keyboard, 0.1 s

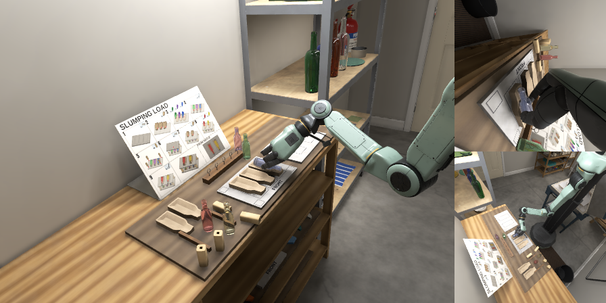R 85 641 999, -59 70 41, -57 -1 -82, 13, tips 20 33 149, 21 76 150, 9 54 76, -14 52 68. Base. Camera 697, -5 50 86, 100 10 0

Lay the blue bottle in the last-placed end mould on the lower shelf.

> index 0 1 0
